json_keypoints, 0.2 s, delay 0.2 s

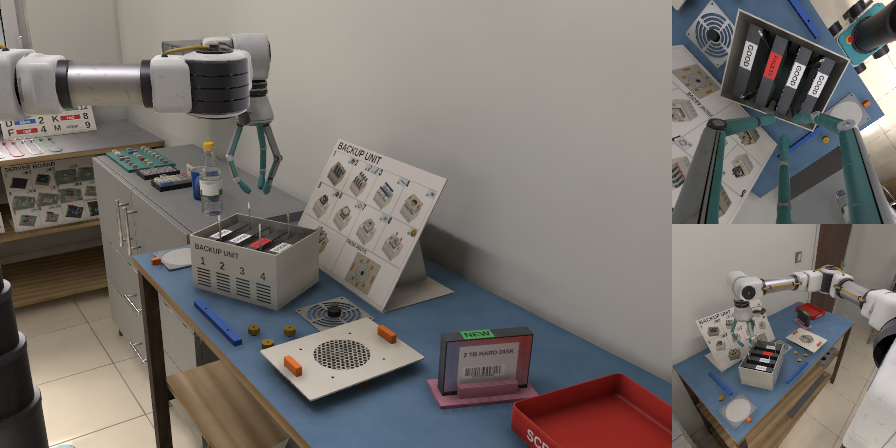R 578 -83 1028, 1 -1 -100, -33 94 -2, 32, tips 0 -22 200, 19 12 200, -20 12 200. Base. Camera -35 -1371 1463, 50 79 -35, 85 -53 1
{"arm": {"points": [576.9, -81.2, 1148.2, 586.7, -107.3, 1028.6, 569.4, -58.4, 1027.8], "thumb": [0.0, -22.0, 199.7], "index": [19.2, 11.5, 199.7], "middle": [-19.5, 11.6, 199.9]}, "base": [0.0, 0.0, 0.000]}

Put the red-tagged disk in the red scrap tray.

{"arm": {"points": [547.9, -155.0, 1128.0, 559.8, -178.2, 1008.0, 535.5, -132.2, 1008.0], "thumb": [0.0, -21.9, 199.8], "index": [19.1, 11.6, 199.8], "middle": [-19.3, 11.6, 199.9]}}
